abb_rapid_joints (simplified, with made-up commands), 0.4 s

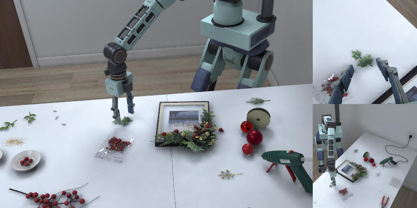R joints -3 64 -13 61 13 56 71, 674 -39 791, 0 0 -100, -99 -14 0, 70. Torso joints 339. Camera 1458 988 1757, -55 -59 -59, -69 72 -7
MoveAbsJ [-2.8,64.5,-12.5,60.9,13.5,56.1,71.5], v10, fine, tool0;
g_MoveTo 70.2;
Set_torso [339.4];

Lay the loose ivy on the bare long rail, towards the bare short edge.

MoveAbsJ [-2.7,66.7,-12.3,60.4,13.8,54.1,71.4], v60, fine, tool0;
